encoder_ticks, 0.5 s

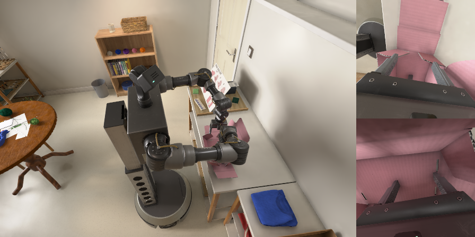R joints 80 6 -114 85 -64 -8 -10, 488 -70 15, 1 0 -100, -1 -100 0, 88. L joints 89 10 -112 88 -69 2 67, 511 97 92, -4 1 -100, 98 -19 -5, 89. Torso joints 776. Base. Camera 107 -677 1127, 10 69 -72, 98 -20 -5
2958,2120,752,3013,1317,1956,1931,88,3060,2161,778,3046,1257,2073,2808,89,776,0,0,2048

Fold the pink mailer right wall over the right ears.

2953,2120,750,3004,1323,1960,1920,88,3038,2137,792,3022,1260,2033,2906,90,775,0,0,2048
